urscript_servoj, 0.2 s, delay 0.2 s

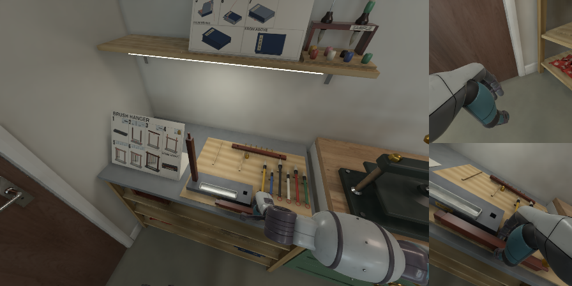R joints 30 58 -65 134 3 -81 95, 422 -187 831, 3 11 -99, 95 -31 0, 18, tips 22 41 152, 29 79 154, 6 80 154. L joints -6 24 -43 68 -42 -61 155, 215 324 365, 25 1 -97, -25 -97 -7, 40, tips 21 -27 153, 30 -88 154, 6 -88 155. Torso joints 553. Base. Camera 131 -3 1537, 72 -2 -70, -3 -100 0
servoj([0.5262, 1.0076, -1.1363, 2.3469, 0.0476, -1.4145, 1.6530]) # right
rq_move(217) # right
set_thumb([0.022, 0.041, 0.152]) # right
set_index([0.029, 0.079, 0.154]) # right
set_middle([0.006, 0.080, 0.154]) # right
servoj([-0.1033, 0.4120, -0.7480, 1.1791, -0.7343, -1.0695, 2.7063]) # left
rq_move(168) # left
set_thumb([0.021, -0.027, 0.153]) # left
set_index([0.030, -0.088, 0.154]) # left
set_middle([0.006, -0.088, 0.155]) # left
set_torso([0.553])
set_base([0.000, 0.000, 0.0000])

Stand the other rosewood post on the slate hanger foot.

servoj([0.5523, 1.0113, -1.1208, 2.3893, 0.0832, -1.4638, 1.6160]) # right
rq_move(248) # right
set_thumb([0.026, 0.075, 0.138]) # right
set_index([0.029, 0.054, 0.145]) # right
set_middle([0.006, 0.070, 0.150]) # right
rq_move(169) # left
set_thumb([0.022, -0.027, 0.153]) # left
set_index([0.030, -0.088, 0.155]) # left
set_middle([0.006, -0.088, 0.154]) # left
set_base([0.000, 0.000, -0.0002])
